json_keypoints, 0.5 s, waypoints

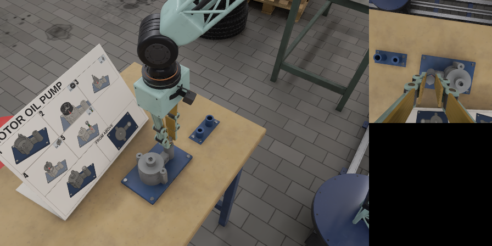R 553 -702 110, -2 1 -100, 100 2 -2, 24. Camera 978 -331 862, -51 -37 -77, -60 80 0
{"arm": {"points": [556.0, -703.8, 229.9, 531.5, -702.8, 110.4, 575.4, -702.0, 109.5]}}

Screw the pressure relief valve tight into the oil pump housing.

{"arm": {"points": [555.7, -703.3, 219.1, 543.4, -702.4, 99.4, 563.4, -702.0, 99.0]}}
